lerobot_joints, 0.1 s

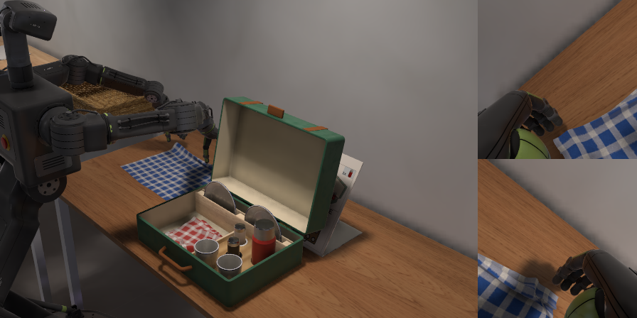R joints 87 14 -111 61 70 -51 61, 645 -80 66, -11 0 -99, 99 -2 -11, 50, tips 15 14 124, 21 79 126, 4 79 125, -13 79 122, -28 82 109. L joints 86 24 -107 65 68 -51 53, 645 153 67, -11 1 -99, -99 1 11, 50, tips 15 -14 125, 21 -79 126, 4 -79 125, -13 -80 122, -27 -82 109. Torso joints 435. Base. Camera -541 -1508 1021, 60 65 -46, 74 -67 1
{"right_j1.pos": 87.4, "right_j2.pos": 14.1, "right_j3.pos": -111.0, "right_j4.pos": 61.0, "right_j5.pos": 69.9, "right_j6.pos": -51.2, "right_j7.pos": 61.3, "right_grip.pos": 53, "right_thumb_x.pos": 14.5, "right_thumb_y.pos": 13.8, "right_thumb_z.pos": 124.3, "right_index_x.pos": 21.1, "right_index_y.pos": 79.3, "right_index_z.pos": 125.6, "right_middle_x.pos": 4.0, "right_middle_y.pos": 79.2, "right_middle_z.pos": 125.0, "right_ring_x.pos": -12.7, "right_ring_y.pos": 79.5, "right_ring_z.pos": 121.6, "right_little_x.pos": -27.9, "right_little_y.pos": 82.2, "right_little_z.pos": 109.3, "left_j1.pos": 85.7, "left_j2.pos": 24.5, "left_j3.pos": -106.6, "left_j4.pos": 65.3, "left_j5.pos": 68.4, "left_j6.pos": -50.7, "left_j7.pos": 52.8, "left_grip.pos": 52, "left_thumb_x.pos": 14.9, "left_thumb_y.pos": -14.1, "left_thumb_z.pos": 124.6, "left_index_x.pos": 20.8, "left_index_y.pos": -79.1, "left_index_z.pos": 125.7, "left_middle_x.pos": 3.9, "left_middle_y.pos": -79.3, "left_middle_z.pos": 125.2, "left_ring_x.pos": -12.6, "left_ring_y.pos": -79.9, "left_ring_z.pos": 121.7, "left_little_x.pos": -27.4, "left_little_y.pos": -82.1, "left_little_z.pos": 108.9, "t1.pos": 435.0, "forward.pos": 0.0, "left.pos": 0.0, "turn_left.pos": 0.0}

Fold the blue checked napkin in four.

{"right_j1.pos": 90.0, "right_j2.pos": 19.5, "right_j3.pos": -112.9, "right_j4.pos": 76.1, "right_j5.pos": 60.4, "right_j6.pos": -53.6, "right_j7.pos": 75.5, "right_grip.pos": 52, "right_thumb_x.pos": 14.6, "right_thumb_y.pos": 13.9, "right_thumb_z.pos": 124.3, "right_index_x.pos": 21.0, "right_index_y.pos": 78.5, "right_index_z.pos": 125.7, "right_middle_x.pos": 4.0, "right_middle_y.pos": 79.2, "right_middle_z.pos": 124.9, "right_ring_x.pos": -12.8, "right_ring_y.pos": 79.7, "right_ring_z.pos": 121.5, "right_little_x.pos": -28.4, "right_little_y.pos": 81.8, "right_little_z.pos": 109.5, "left_j1.pos": 87.3, "left_j2.pos": 29.8, "left_j3.pos": -107.7, "left_j4.pos": 78.3, "left_j5.pos": 59.9, "left_j6.pos": -51.3, "left_j7.pos": 62.7, "left_grip.pos": 52, "left_thumb_x.pos": 14.6, "left_thumb_y.pos": -13.9, "left_thumb_z.pos": 124.4, "left_index_x.pos": 20.4, "left_index_y.pos": -79.6, "left_index_z.pos": 125.5, "left_middle_x.pos": 3.7, "left_middle_y.pos": -78.9, "left_middle_z.pos": 125.2, "left_ring_x.pos": -12.4, "left_ring_y.pos": -79.5, "left_ring_z.pos": 121.7, "left_little_x.pos": -27.3, "left_little_y.pos": -82.1, "left_little_z.pos": 108.9, "t1.pos": 435.0, "forward.pos": 0.0, "left.pos": -0.2, "turn_left.pos": 0.0}
